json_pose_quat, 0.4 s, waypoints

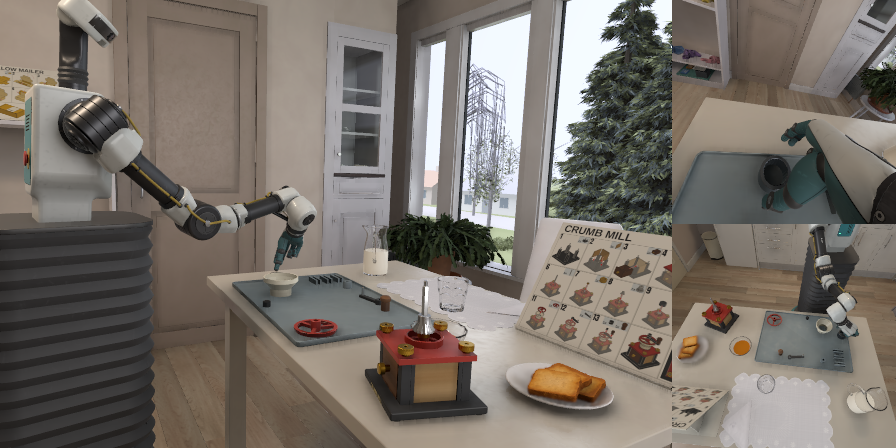R 577 -24 822, -26 18 -95, 56 83 0, 83, tips 15 -2 125, 24 95 126, 7 96 125, -10 40 66, -22 39 59. Base. Camera -199 -1315 1143, 61 78 -12, 79 -61 3
{"arm": {"position": [0.577, -0.024, 0.822], "rotation": [0.150, -0.288, -0.945, -0.047], "gripper": 0.083, "thumb": [0.015, -0.002, 0.125], "index": [0.024, 0.095, 0.126], "middle": [0.007, 0.096, 0.125], "ring": [-0.010, 0.040, 0.066], "little": [-0.022, 0.039, 0.059]}, "base": [0.000, 0.000, 0.000]}

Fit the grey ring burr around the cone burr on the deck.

{"arm": {"position": [0.577, -0.025, 0.812], "rotation": [0.149, -0.289, -0.944, -0.048], "gripper": 0.075, "thumb": [0.015, 0.002, 0.125], "index": [0.024, 0.091, 0.126], "middle": [0.007, 0.091, 0.125], "ring": [-0.010, 0.040, 0.065], "little": [-0.021, 0.039, 0.059]}}
